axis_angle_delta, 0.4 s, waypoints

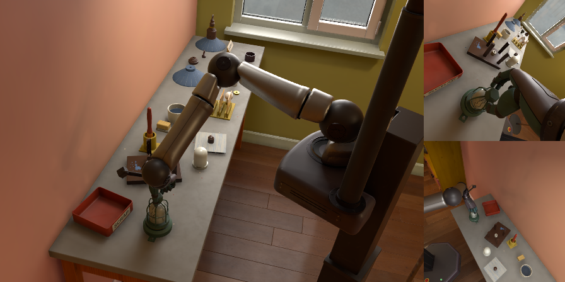R 475 280 142, 0 1 -100, 58 -82 0, 41, tips 15 19 124, 24 74 125, 6 75 125, -10 40 66, -22 40 59. Base. Camera -237 965 1134, 48 -64 -61, -76 -64 7

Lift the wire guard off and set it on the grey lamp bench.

position: 0.0 0.1 0.0; rotation: 0.00 0.01 -1.00 55.1; gripper: 4.1; thumb: 0.0 -0.1 0.0; index: 0.0 0.0 0.0; middle: 0.0 0.0 0.0; ring: 0.0 0.0 0.0; little: 0.1 0.0 -0.1
base: 0.0 0.0 0.0
